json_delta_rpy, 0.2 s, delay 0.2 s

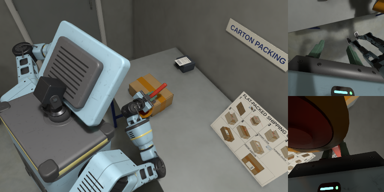R 528 -11 220, 96 6 -29, 6 92 39, 22. L 373 309 228, 15 -14 -98, -70 -71 0, 70. Base. Camera -60 -456 1066, 49 43 -76, 68 -73 2

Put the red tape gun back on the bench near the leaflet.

{"right": {"position": {"x": 13.8, "y": -30.5, "z": -11.9}, "rotation": {"roll": 14.1, "pitch": 6.3, "yaw": -12.0}, "grip": 0.00}}
